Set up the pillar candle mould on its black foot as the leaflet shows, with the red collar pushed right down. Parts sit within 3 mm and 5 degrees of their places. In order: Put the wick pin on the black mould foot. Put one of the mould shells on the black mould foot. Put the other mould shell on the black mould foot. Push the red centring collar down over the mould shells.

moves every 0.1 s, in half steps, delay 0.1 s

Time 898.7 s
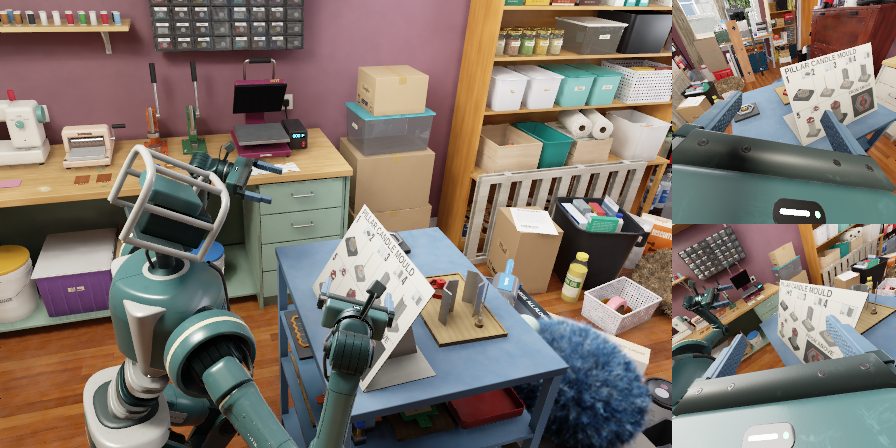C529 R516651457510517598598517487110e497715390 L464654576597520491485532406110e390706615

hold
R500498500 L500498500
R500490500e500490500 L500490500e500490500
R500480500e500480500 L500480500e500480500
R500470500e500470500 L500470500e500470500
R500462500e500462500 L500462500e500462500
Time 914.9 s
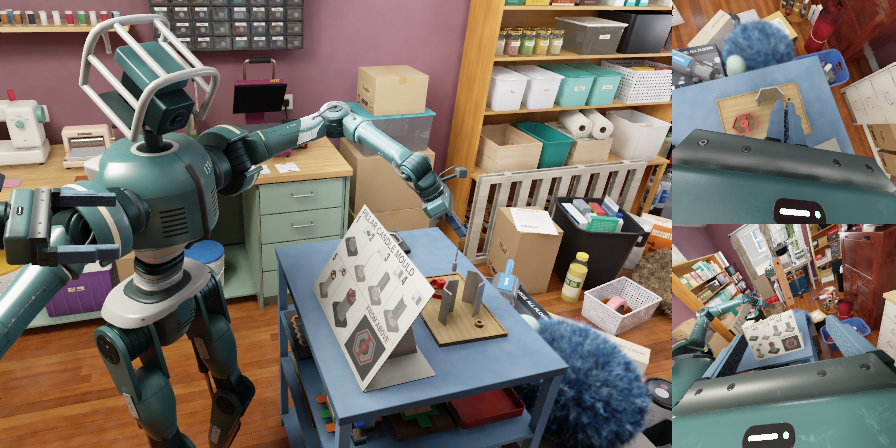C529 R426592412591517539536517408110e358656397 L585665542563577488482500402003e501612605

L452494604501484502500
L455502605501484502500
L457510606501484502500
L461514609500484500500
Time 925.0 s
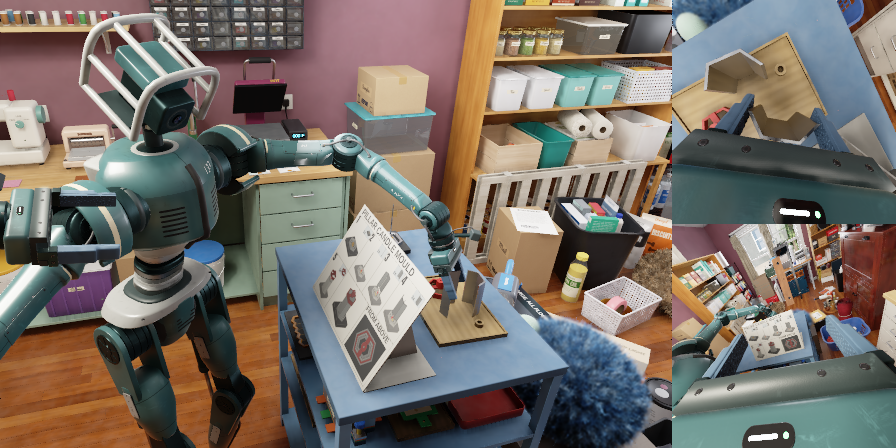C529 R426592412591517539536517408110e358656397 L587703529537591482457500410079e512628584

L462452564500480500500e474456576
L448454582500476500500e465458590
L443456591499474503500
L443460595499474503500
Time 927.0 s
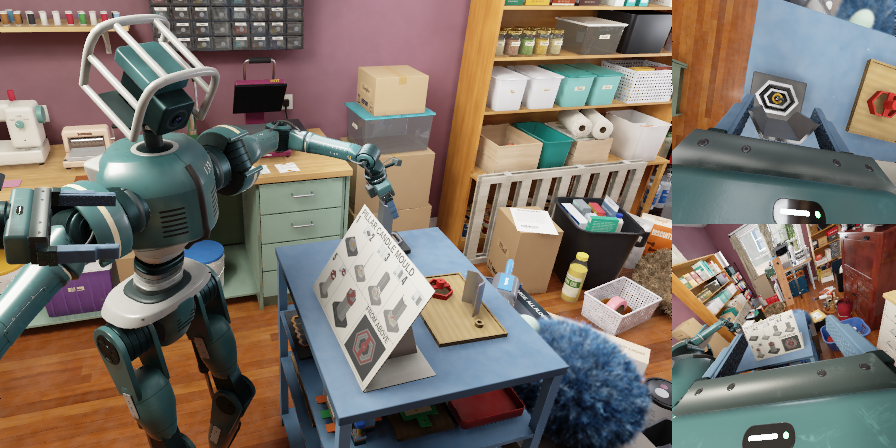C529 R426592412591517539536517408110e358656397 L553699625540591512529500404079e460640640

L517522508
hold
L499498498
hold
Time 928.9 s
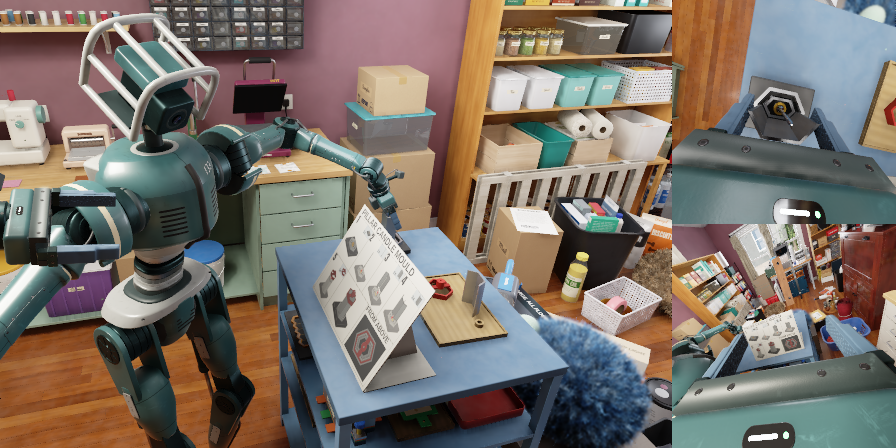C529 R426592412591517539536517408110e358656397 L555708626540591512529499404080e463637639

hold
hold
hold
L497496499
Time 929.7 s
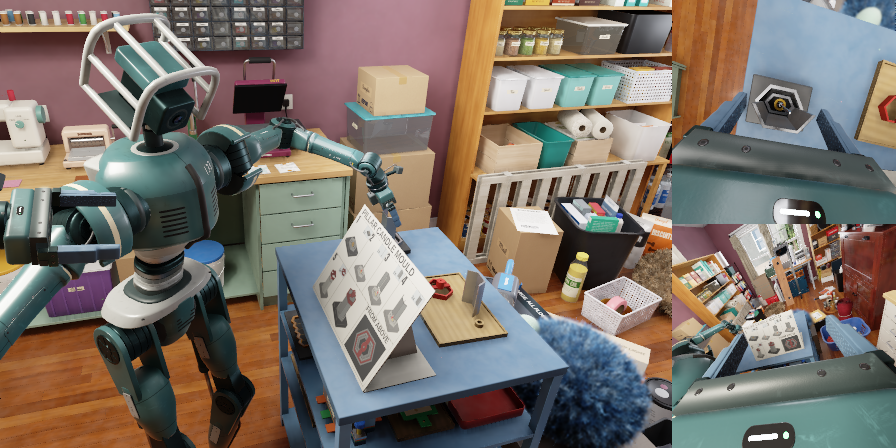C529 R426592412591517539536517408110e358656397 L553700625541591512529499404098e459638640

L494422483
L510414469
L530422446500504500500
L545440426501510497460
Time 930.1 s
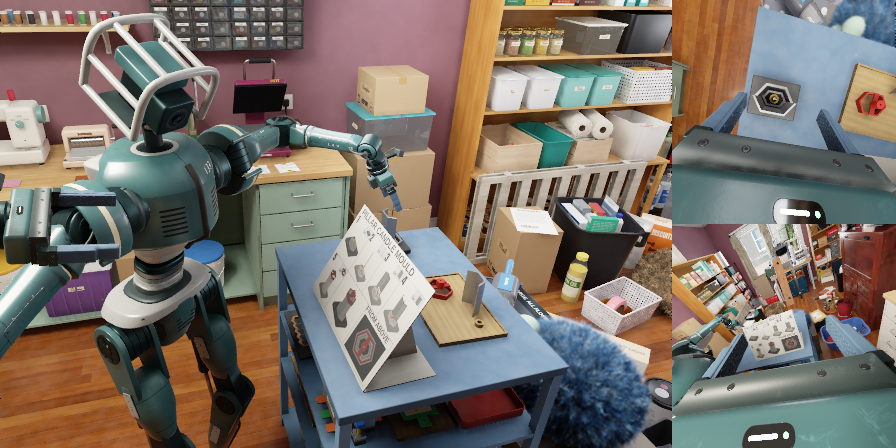C529 R426592412591517539536517408110e358656397 L554683619541590512528500404098e462636639

L555460410502518495460
L559478404501524493460
L560492403502528490460
L560502403501530488460
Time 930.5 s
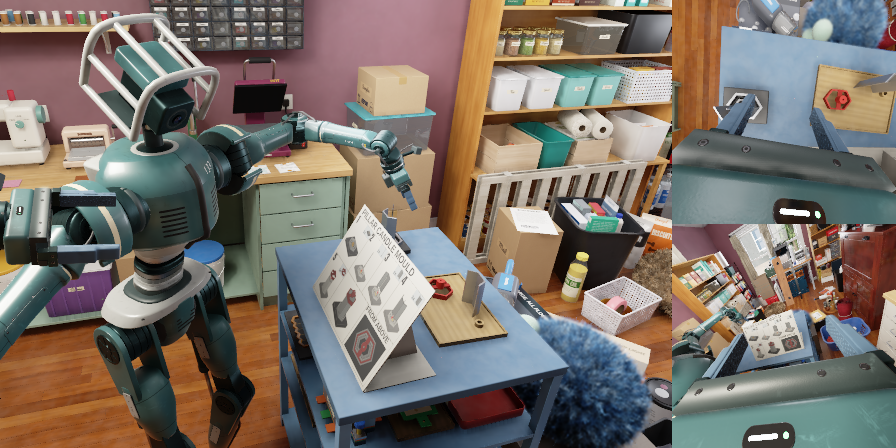C529 R426592412591517539536517408110e358656397 L566678599547588506512500401068e476630633

L562510402499530489460
L562516402499528489463
L561522405499528489500e558480449
L561524405498530487500e554482446
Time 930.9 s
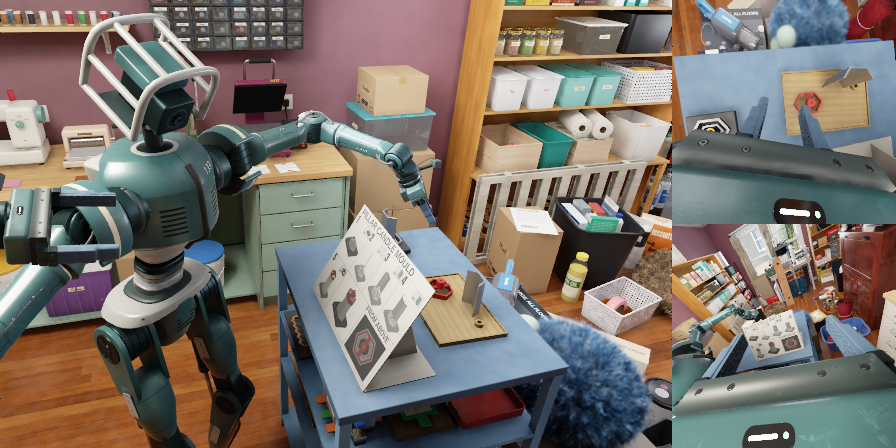C529 R426592412591517539536517408110e358656397 L579681579553585495491500400034e489626623

L562526407498530487500e555488439
L560532407497528488500e552498436
L557536411497528488500
L555538419498526490500
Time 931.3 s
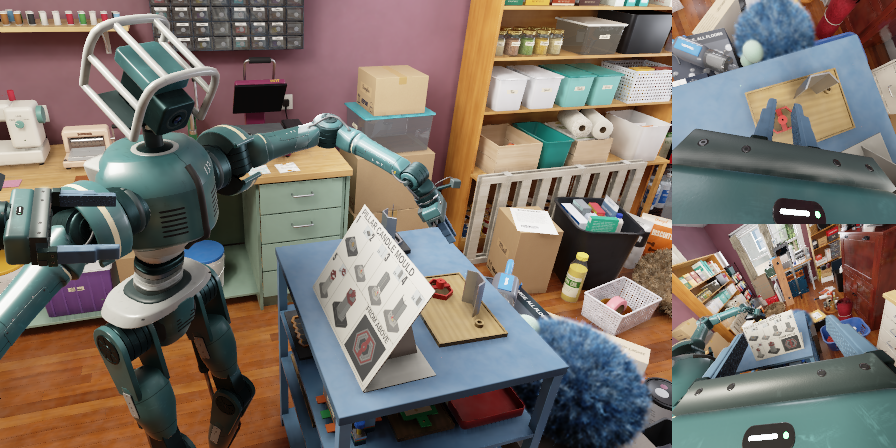C529 R426592412591517539536517408110e358656397 L592688559557580482470500404022e500626610

L544534439497522493500
L530528461497516493500
L515516484
hold
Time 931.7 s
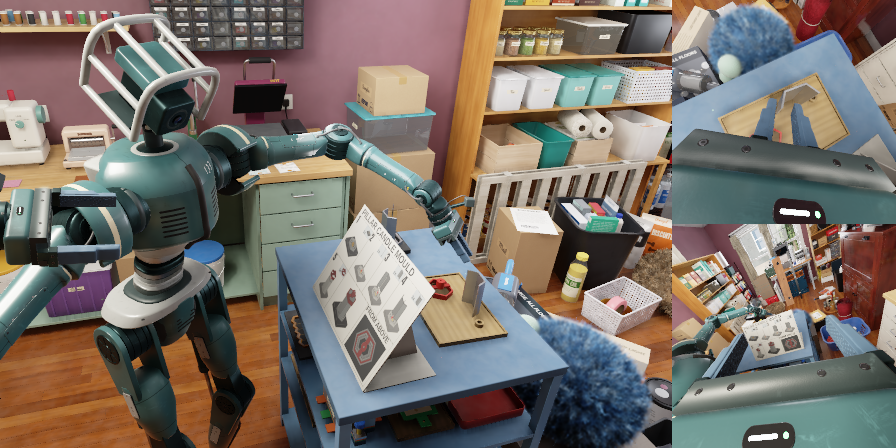C529 R426592412591517539536517408110e358656397 L599694550558577474459499409022e506629601

hold
L501500502
hold
L502504499
L507516497
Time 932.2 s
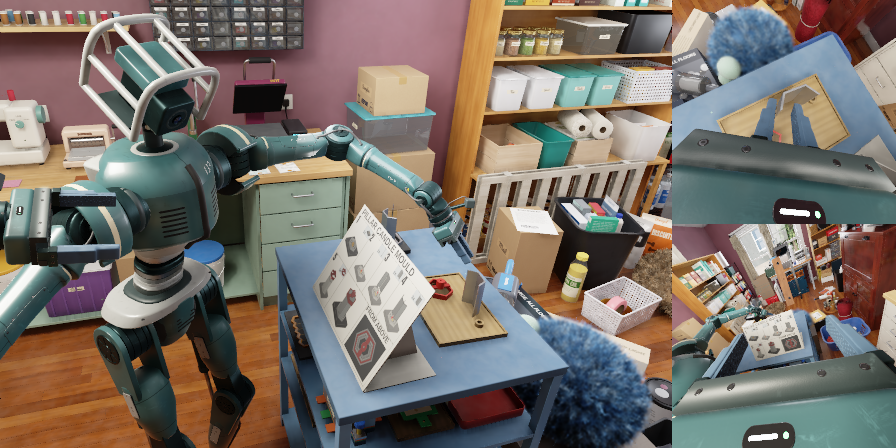C529 R426592412591517539536517408110e358656397 L599694550558577474460499409022e506629601

L514530493
L519538493
L520536491
L516528492
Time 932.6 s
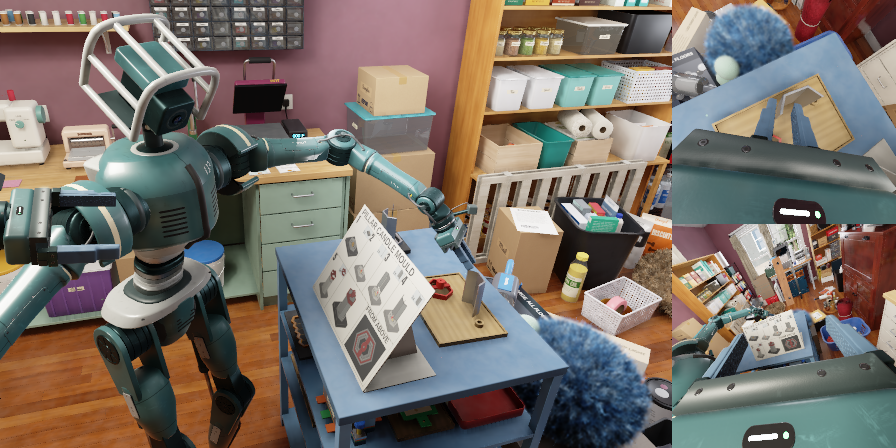C529 R426592412591517539536517408110e358656397 L602700548558577474460499409022e508634595

L511520495
L504512500
L502504499
hold
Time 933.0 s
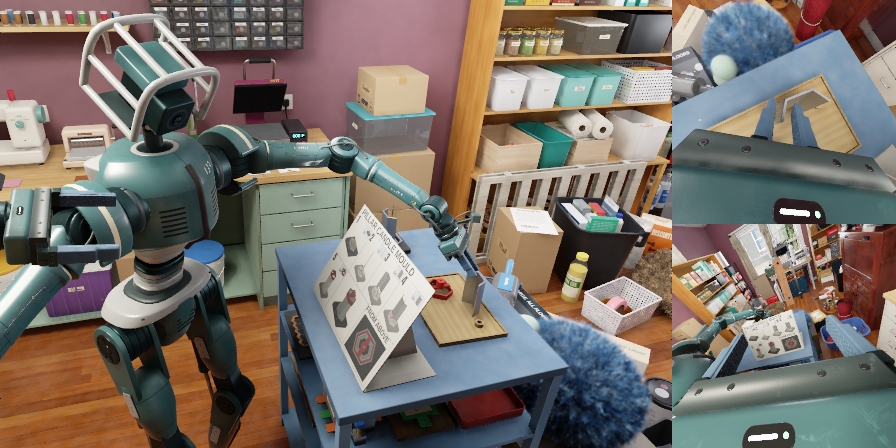C529 R426592412591517539536517408110e358656397 L604704547558577474460499409022e509636593

L500500500500500500478
hold
hold
hold
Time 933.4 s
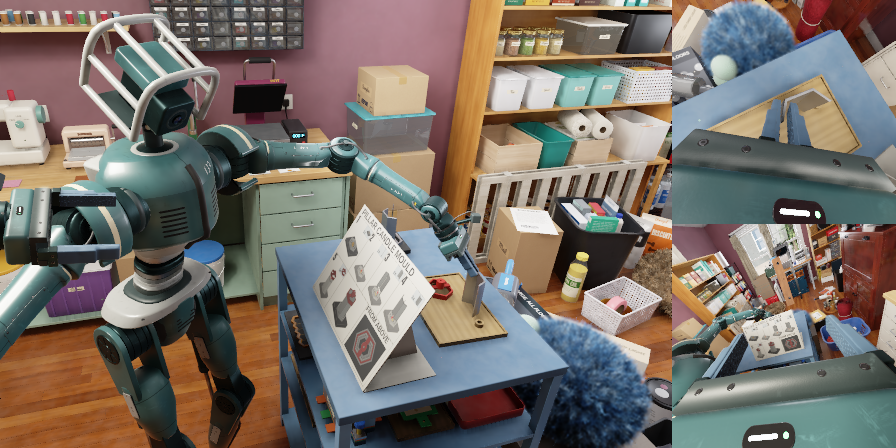C529 R426592412591517539536517408110e358656397 L604704547558577474460499409004e509636593

hold
hold
L500498500
L500484500
L500466500
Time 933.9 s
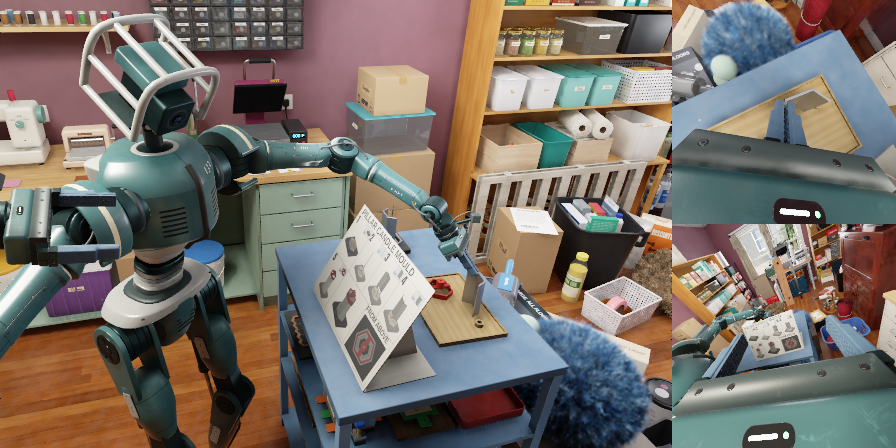C529 R426592412591517539536517408110e358656397 L604703548558577474460499409003e509635593

L500460500
L499468498
L500482500
L502492499
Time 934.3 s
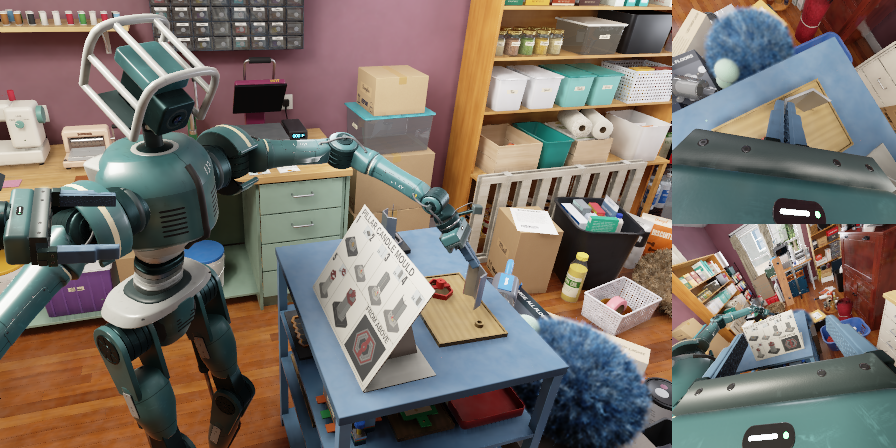C529 R426592412591517539536517408110e358656397 L604696547558577474460499409003e508632595

hold
hold
L490488520
L478476542500498500500
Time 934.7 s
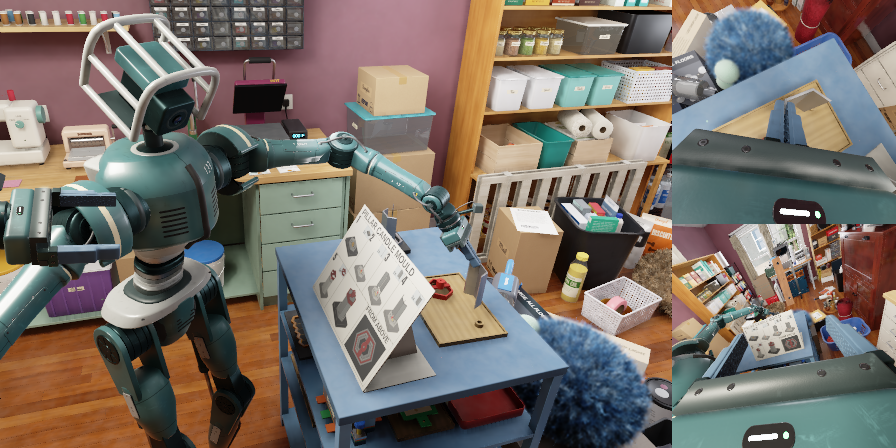C529 R426592411591517539536517408110e358656397 L604695548558577474459499409003e508632596

L466466569
L457466582500496500500
L455468592
L454472595498496501500
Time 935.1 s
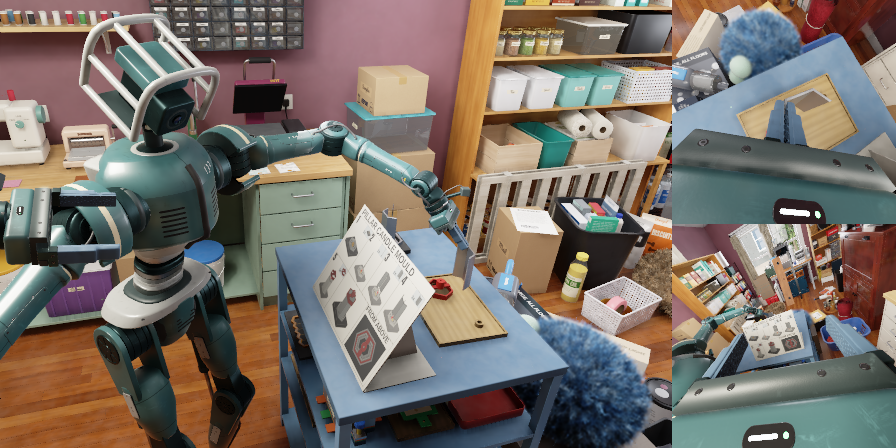C529 R426592412591517539536517408110e358656397 L596688565559577476462500408003e499628612

L456478598498496501500
L455484596500496500500
L455488596500496500500
L453492597
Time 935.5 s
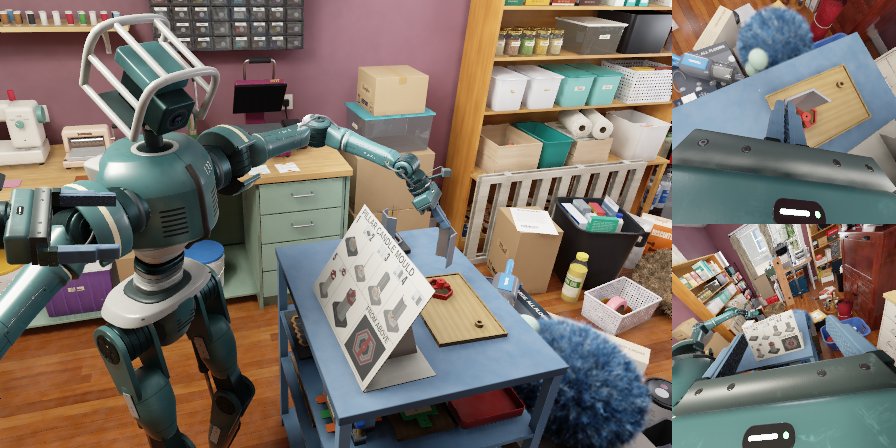C529 R426592412591517539536517408110e358656397 L586685585559577477465499406003e485629627

L451496598500496500500
L451500598
L451506598500496500500e433518536
L450510596500496500500e433522532
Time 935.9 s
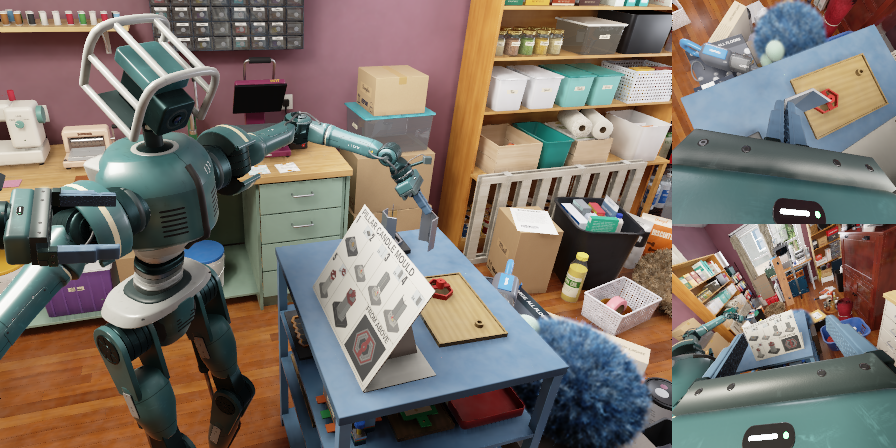C529 R426592412591517539536517408110e358656397 L575684606560577479467500406003e470632636

L449516593500496500500e438522527
L448522591500496500500e438518523
L447532585500496500500e442516518
L447536576500496500500e445514515
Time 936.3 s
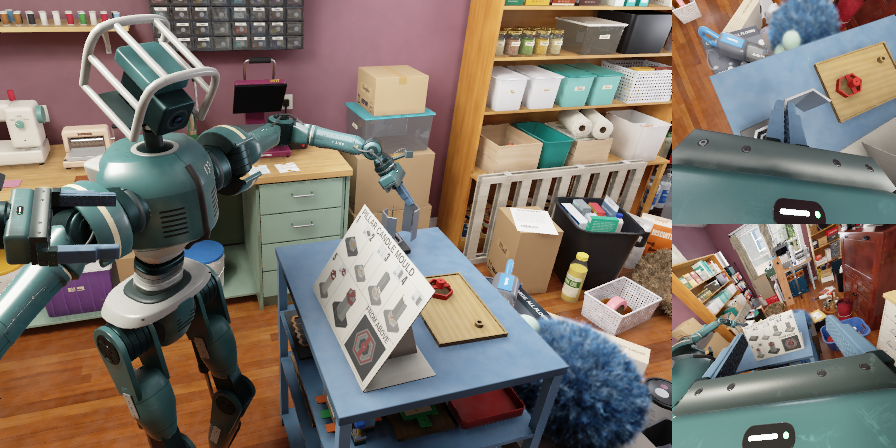C529 R426592412591517539536517408110e358656397 L564689625561577480470499405003e457636641

L458534557e458516509
L471526536500498500500
L485514516
hold
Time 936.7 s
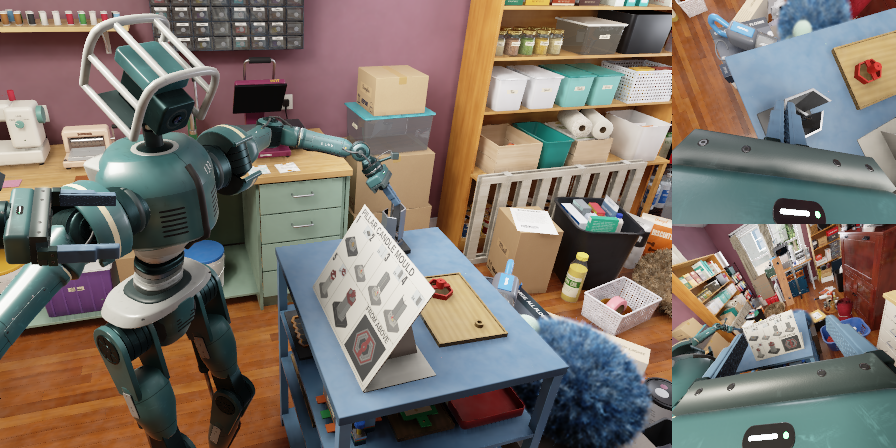C529 R426592412591517539536517408110e358656397 L557695633561577481471499404003e450639642

L500500500
hold
L499500498
L495502498
L492506497
L492510497
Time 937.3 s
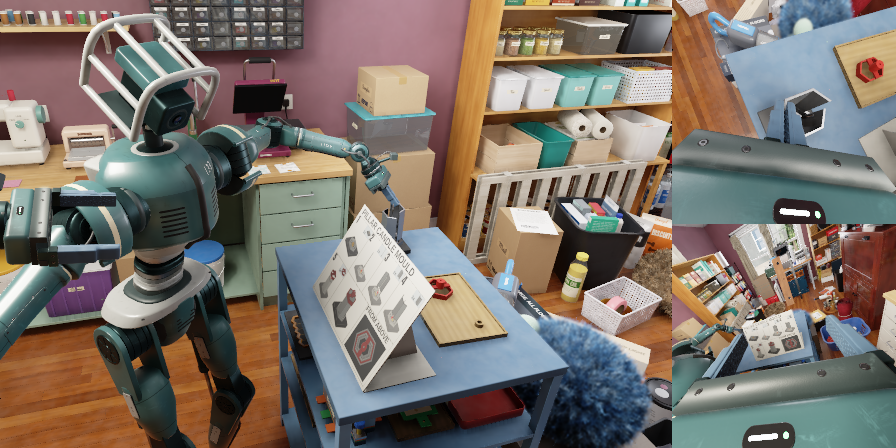C529 R426592412591517539536517408110e358656397 L557695633561577481471500404003e449639643

L495512498
L497514499
L498516501
L500516500
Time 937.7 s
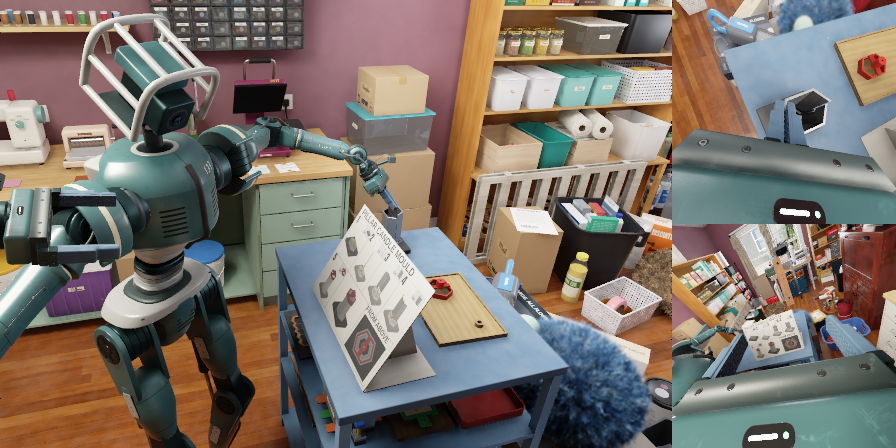C529 R426592412591517539536517408110e358656397 L556698633561577481471499404003e449639643

L500512500
L500508500
hold
hold
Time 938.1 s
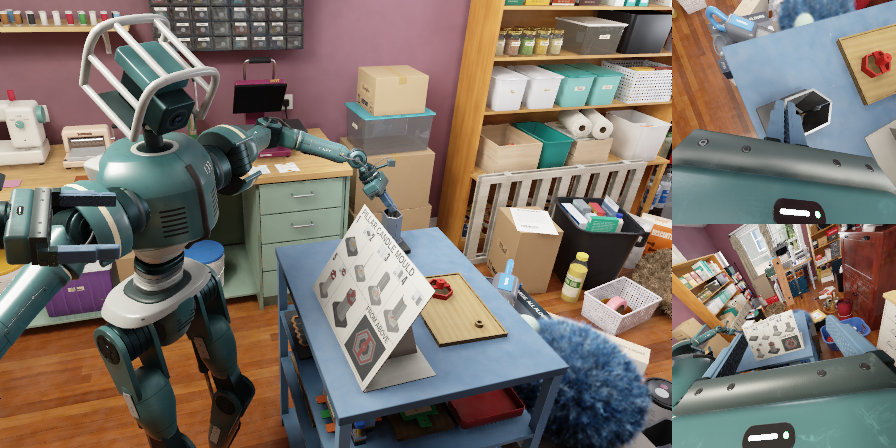C529 R426592412591517539536517408110e358656397 L556700633561577481471499404003e450639642

hold
L500502500500500500511
hold
hold
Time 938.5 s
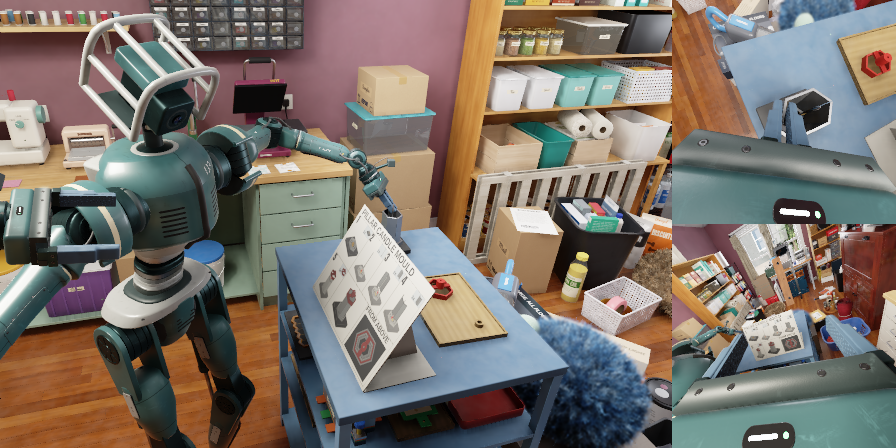C529 R426592412591517539536517408110e358656397 L556701633561577481471500404014e450639642

hold
L497488499
L490468502
L500458504501502502500
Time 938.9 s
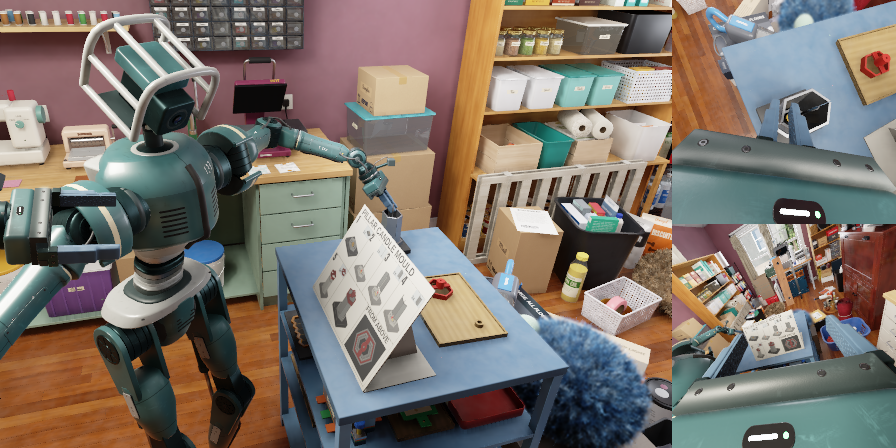C529 R426592412591517539536517408110e358656397 L555698633561577481471499404014e448638643

L525460506500504500500
L551472487500508500500
L565484454500512500500e567494484
L563494426501512502500e570488480
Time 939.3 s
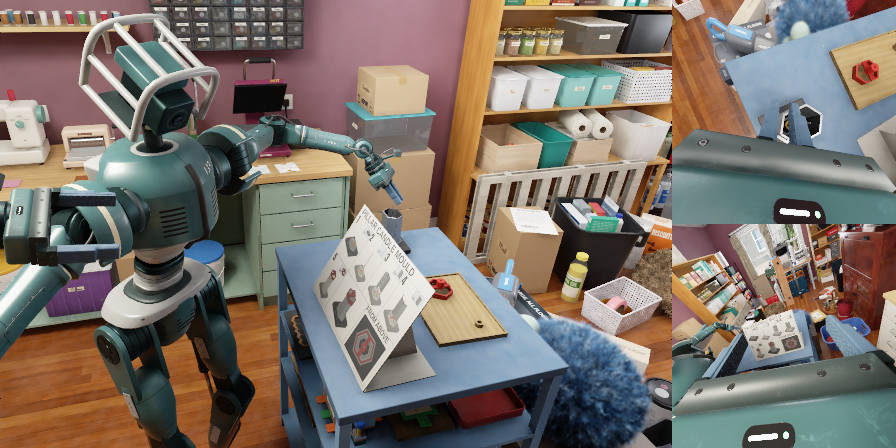C529 R426592412591517539536517408110e358656397 L564692629559577478466499406014e457637641

L551500412500512500500e563486479
L538508402500512500532
L530510400500514500500
L523518399501514502500
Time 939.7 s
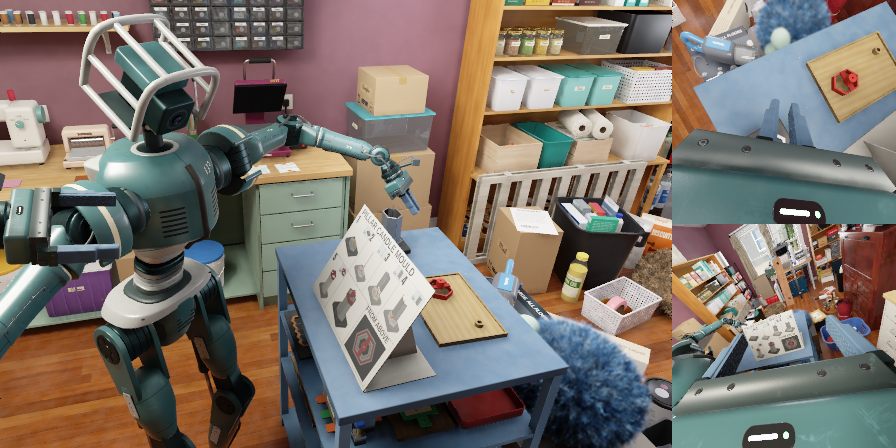C529 R426592412591517539536517408110e358656397 L573693610557578473457499410024e469633637

L520520398500512500500
L518522398500512500500
L517522399500514500500
L515526400500514500500
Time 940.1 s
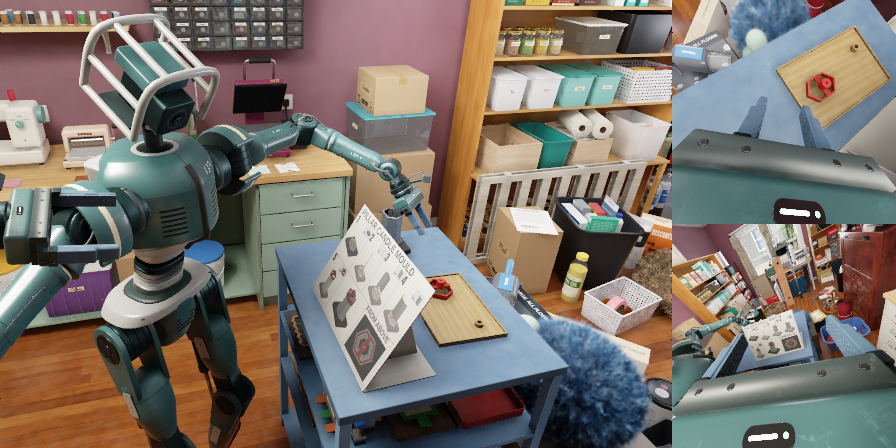C529 R426592412591517539536517408110e358656397 L577697588553578467449499414046e480631630

L515534400500512500500
L514540407500512500500
L514546414500512500500e557500447
L512546432500512500500e547502449
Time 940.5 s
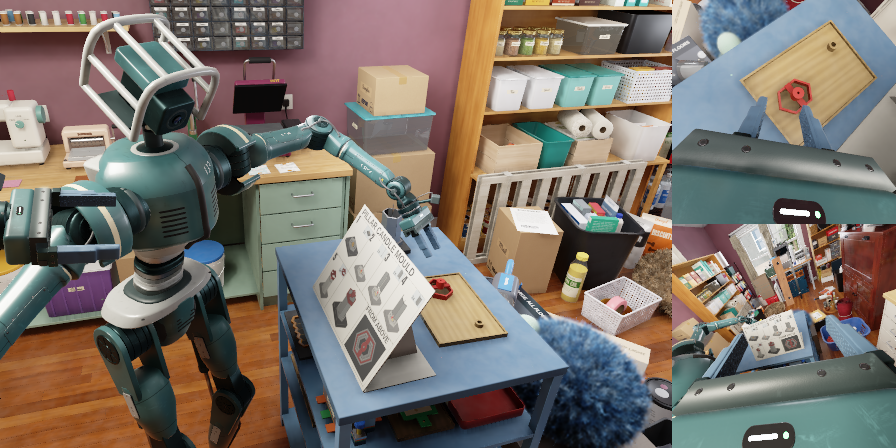C529 R426592412591517539536517408110e358656397 L580706569550578463441499419046e492630620

L511540457500508500500
L506528480500504500500
L501512493
L500502500
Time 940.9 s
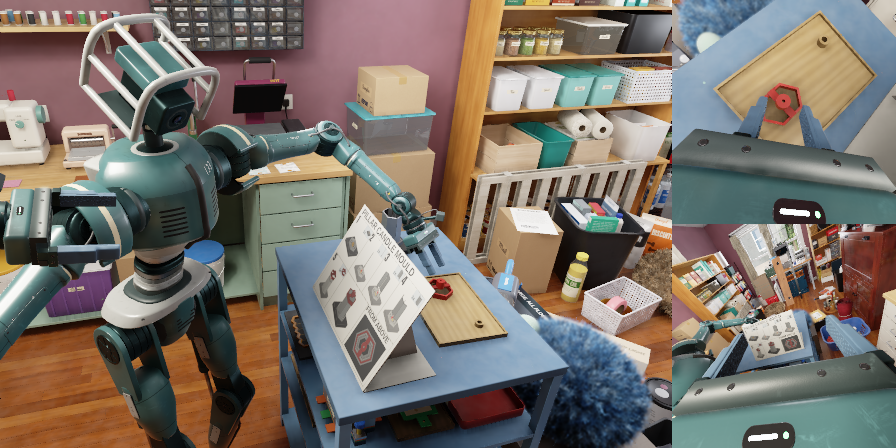C529 R426592412591517539536517408110e358656397 L581712562548578461438499421046e497632614

hold
hold
hold
L506516495
L513530490
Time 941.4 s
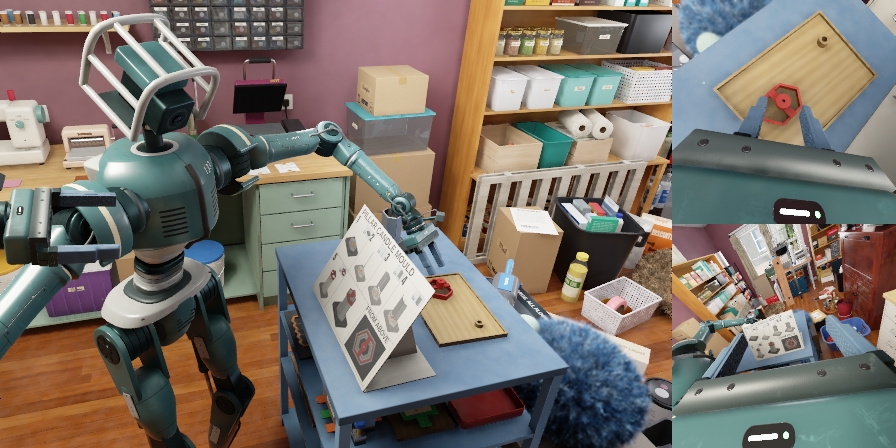C529 R426592412591517539536517408110e358656397 L582713562548578461438499421046e498632614

L516538486
L516536488
L513530490
L507522492
